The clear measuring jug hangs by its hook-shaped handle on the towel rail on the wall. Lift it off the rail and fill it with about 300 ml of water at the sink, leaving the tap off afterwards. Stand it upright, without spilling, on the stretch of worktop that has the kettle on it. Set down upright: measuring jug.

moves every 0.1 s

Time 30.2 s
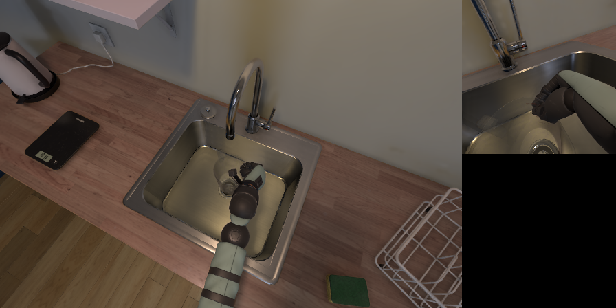C562 R513686335462570560588507548000t515541624i521552626m505553625r489550622l472549609e486648210 E526561

R500508498
R500508498
R500507498
R500504499
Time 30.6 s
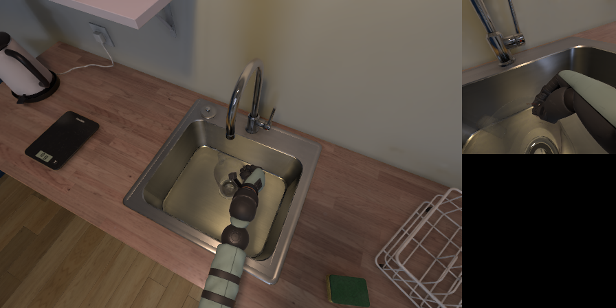C562 R513690334462570560588507548000t515541624i521552626m505553625r489550622l472549609e486648209 E526561

hold
hold
hold
R500502500
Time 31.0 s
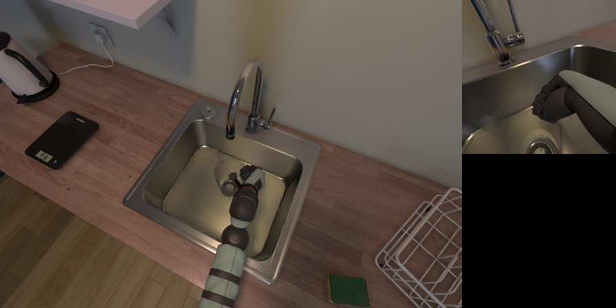C562 R513690334462570560588507548000t515541624i521553626m505553624r489549621l472549609e486648209 E526561

R500503500
R500503500
hold
R499503499499500500500
hold
